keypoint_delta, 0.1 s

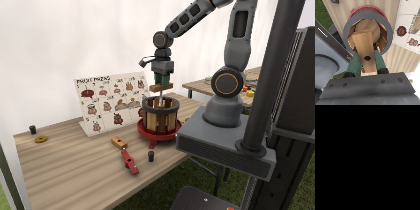R 27 219 796, 0 100 0, -66 0 75, 35. Base. Camera 500, 1 38 92, 100 -3 0

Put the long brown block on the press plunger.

R499502500494501507507501492 B500500500
